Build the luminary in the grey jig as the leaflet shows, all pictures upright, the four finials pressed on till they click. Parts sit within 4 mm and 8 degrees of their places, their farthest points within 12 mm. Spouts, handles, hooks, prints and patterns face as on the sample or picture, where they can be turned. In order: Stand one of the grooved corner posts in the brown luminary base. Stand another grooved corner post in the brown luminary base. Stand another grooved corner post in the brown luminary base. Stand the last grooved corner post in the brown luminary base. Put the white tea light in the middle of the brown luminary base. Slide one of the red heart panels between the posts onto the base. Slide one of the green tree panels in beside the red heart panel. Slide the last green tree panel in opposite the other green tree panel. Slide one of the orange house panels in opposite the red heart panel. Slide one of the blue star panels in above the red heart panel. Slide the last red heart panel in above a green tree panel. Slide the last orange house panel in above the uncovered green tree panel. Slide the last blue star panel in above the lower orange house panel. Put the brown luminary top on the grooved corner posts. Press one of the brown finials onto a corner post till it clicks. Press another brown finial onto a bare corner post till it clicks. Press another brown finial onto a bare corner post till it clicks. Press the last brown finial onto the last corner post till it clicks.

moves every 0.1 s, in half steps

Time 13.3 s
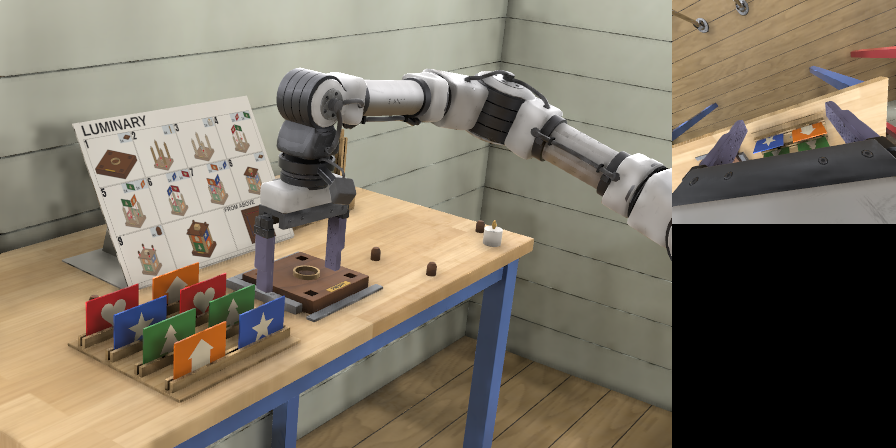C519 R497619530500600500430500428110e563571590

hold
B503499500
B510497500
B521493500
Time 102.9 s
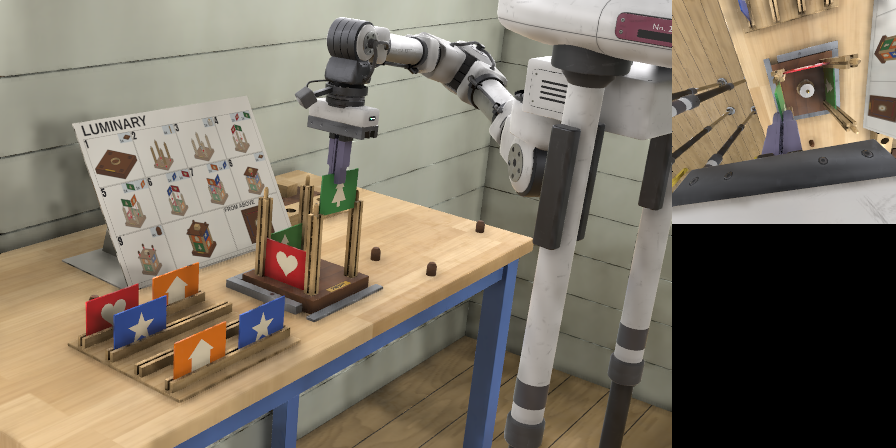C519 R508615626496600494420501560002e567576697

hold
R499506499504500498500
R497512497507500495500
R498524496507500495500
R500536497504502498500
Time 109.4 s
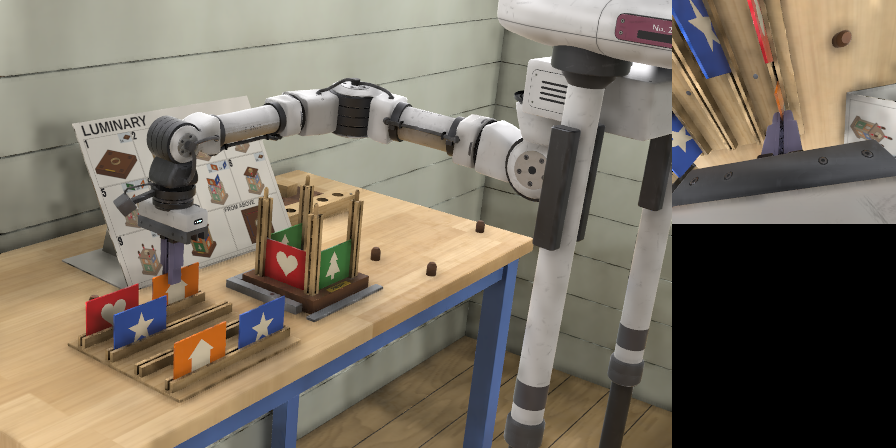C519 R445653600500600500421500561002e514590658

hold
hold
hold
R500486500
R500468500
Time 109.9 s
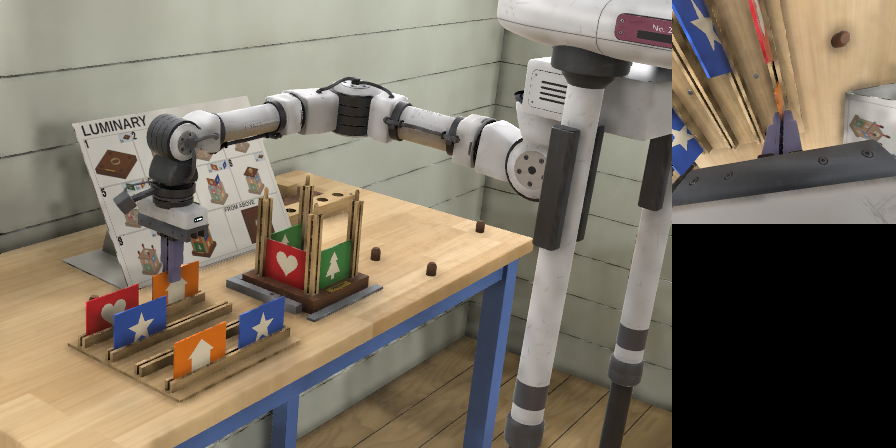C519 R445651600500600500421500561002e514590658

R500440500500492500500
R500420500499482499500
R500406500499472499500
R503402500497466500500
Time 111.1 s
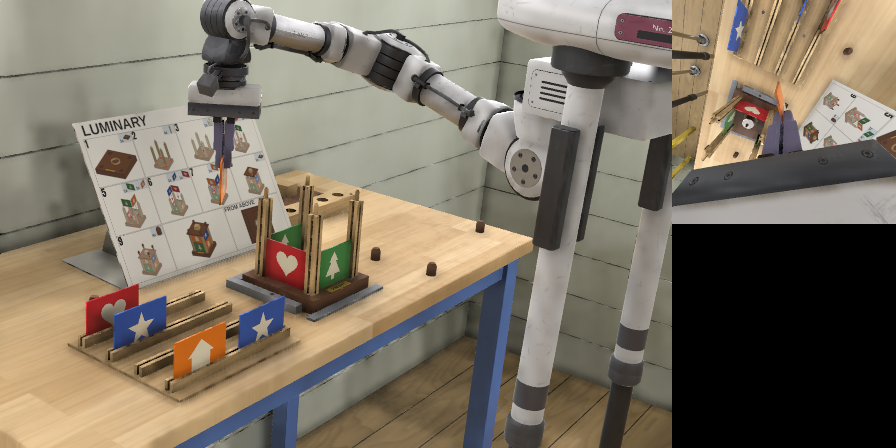C519 R462608613501600497400501498002e529571672

R577478558499462499500e571482558
R577478558499462499500e571492555
R577478561499462499500e574498552
R577478561497464497500e582484546
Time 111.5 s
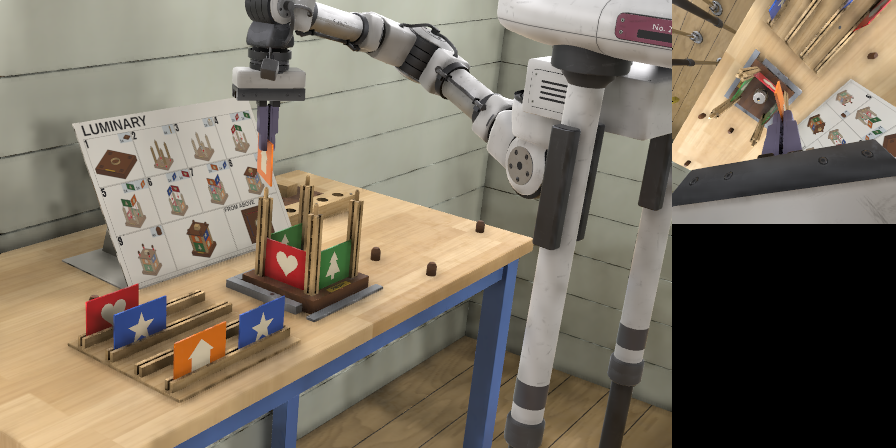C519 R481602627502600496405501468002e544568684

R577478561497464497500e583488542
R578476559499462499500e581496538
R577478561499462499500e588486530
R577480561499462499500e594486527
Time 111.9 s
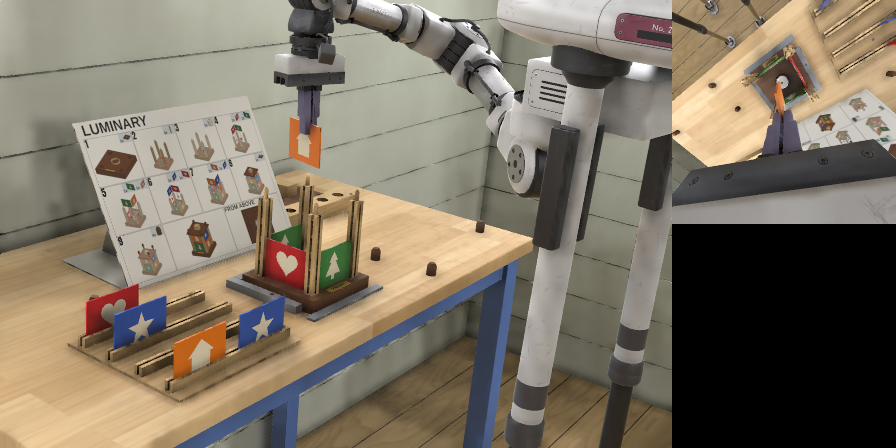C519 R497597640504600495418501443002e563566692

R577490558499464499500e595490523
R571508555499464499500e588506522
R556538545499466499500e577508515
R539560532499470499500e557520514
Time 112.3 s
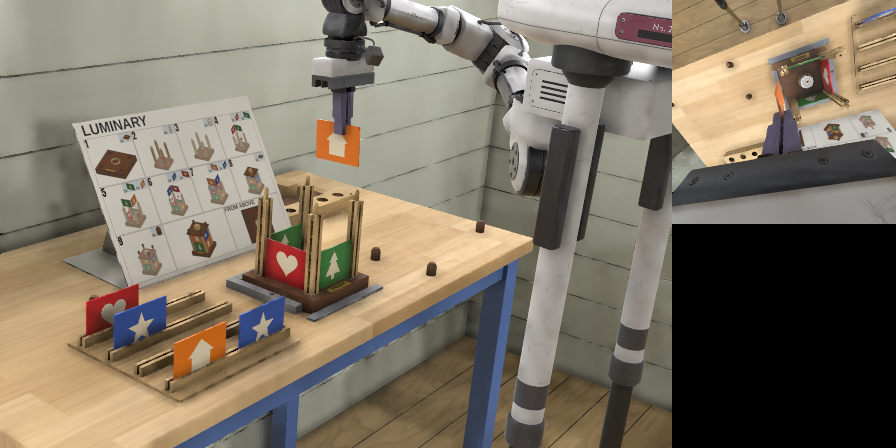C519 R511601650505600495435500424002e581566696

R521558516500482497500e529522510
R506540505500492500500
R500520500
hold
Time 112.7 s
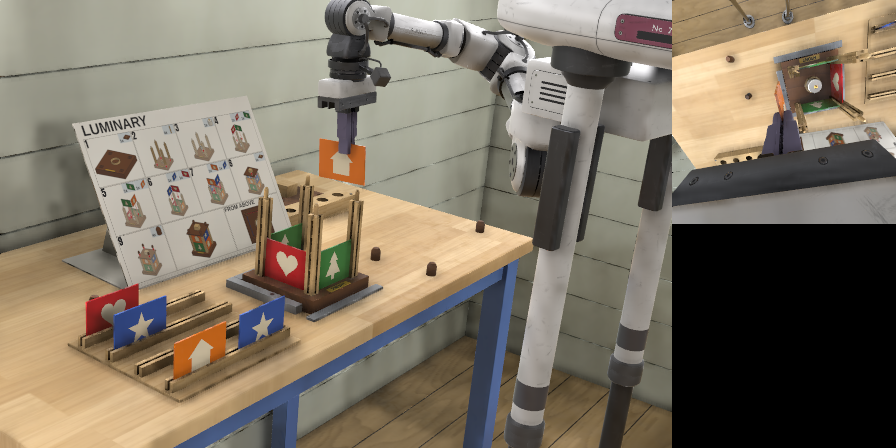C519 R512609652506600496440500420002e585570698

hold
hold
R494502492500502500500
R489502485500504500500
R483504480500504500500
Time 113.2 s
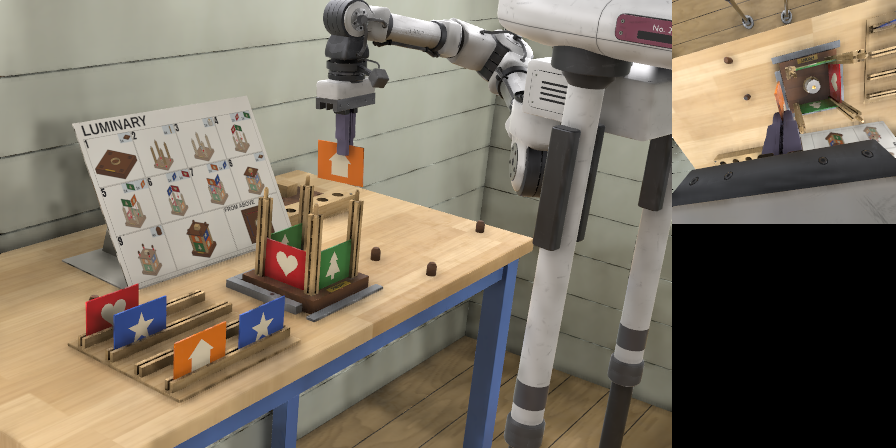C519 R511609650506600496438500421002e584569698

R483504477501504501500
R488504481
R494504486
R498506493
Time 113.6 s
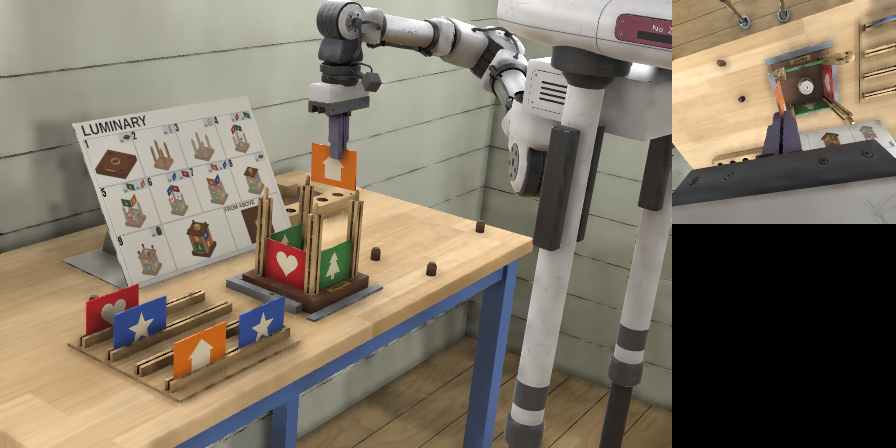C519 R509610646505600496437500422002e580568697

R500508497
R500510500
R500510500
R500510500
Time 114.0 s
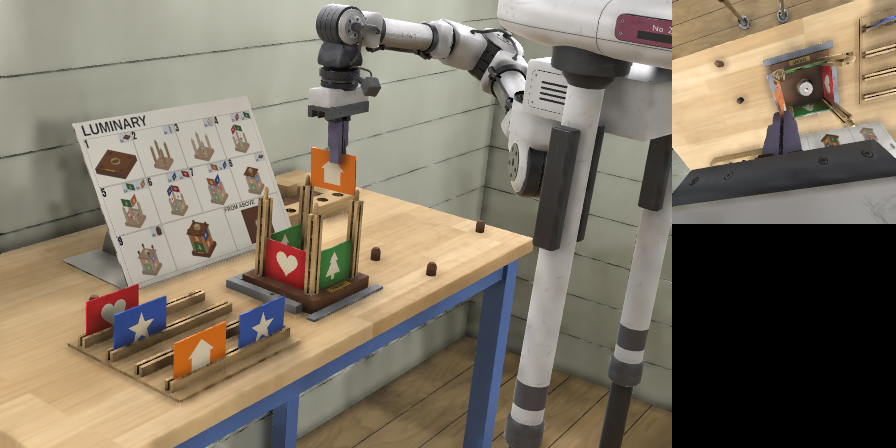C519 R509612646505600496437500422002e580569697

R500508500
hold
R500502500
hold
hold
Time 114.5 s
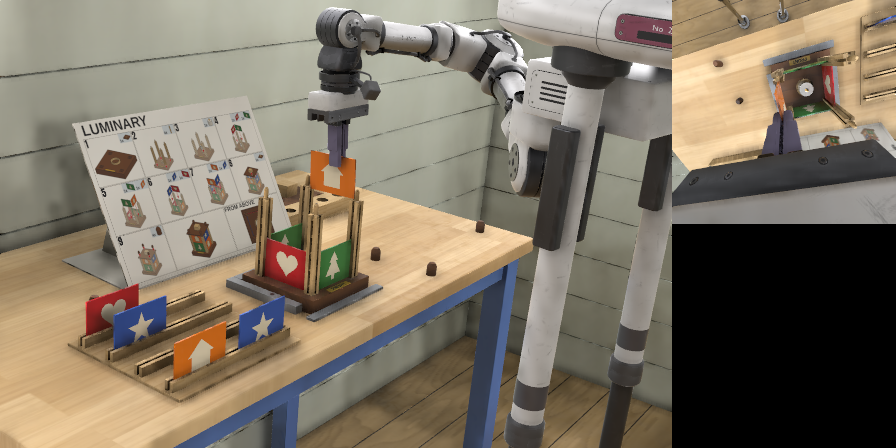C519 R509613646505600496437500422002e580570697

R499500501499500499500
R497500503499498499500
R497502503
R499506501
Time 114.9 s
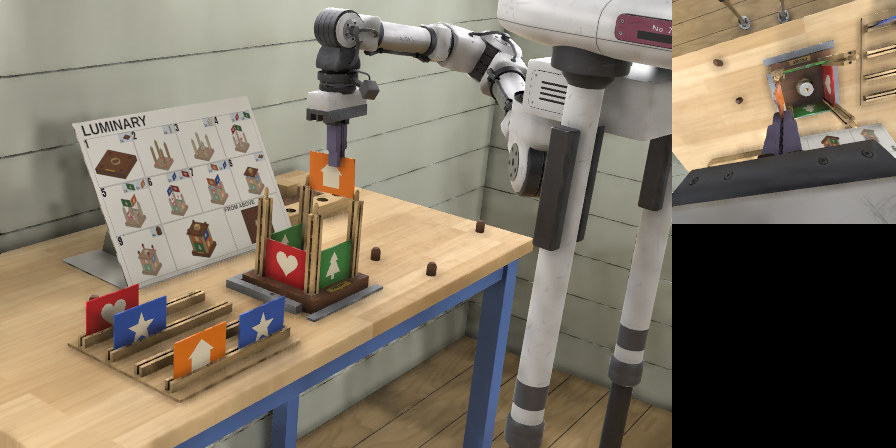C519 R508613646506600496438500422002e579570698

R500508500
R500508500
R500506500
hold
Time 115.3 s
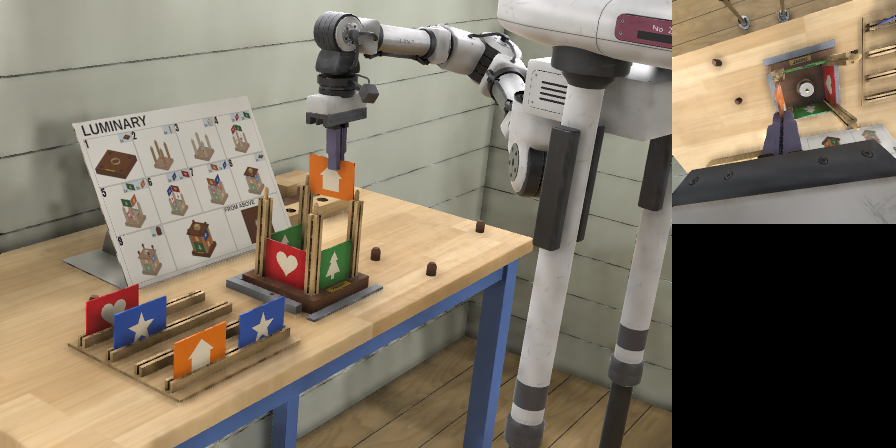C519 R508615646506600496438500422002e579571698

hold
hold
R503504500503500503500
R504512498506500508500
R504522496506500508500
